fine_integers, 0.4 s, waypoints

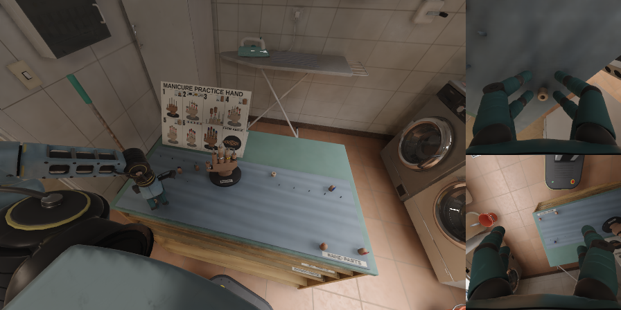R 333 -240 456, 0 0 -100, 0 100 0, 112, tips 19 -66 131, 19 66 131, -19 66 131, -19 -66 131. L 253 428 30, 0 0 -100, -55 -83 0, 32, tips 19 24 131, 19 -24 131, -19 -24 131, -19 24 131. Base. Head 29 49. Camera 120 38 633, 58 31 -75, 48 -88 0
33346,-24014,45599,0,-31398,-8,11170,1858,-6586,13115,1857,6572,13121,-1857,6572,13120,-1857,-6571,13121,25287,42770,2992,30065,-9063,51,3238,1857,2409,13131,1857,-2449,13131,-1857,-2445,13139,-1857,2407,13124,0,0,0,4987,8525

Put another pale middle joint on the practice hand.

33353,-24006,45595,0,-31395,-26,11170,1858,-6583,13116,1857,6567,13123,-1857,6567,13123,-1857,-6567,13123,25271,42827,2798,30069,-9055,49,3250,1857,2405,13134,1857,-2481,13134,-1857,-1845,13339,-1857,1907,13324,-10,-5,2,4983,8525
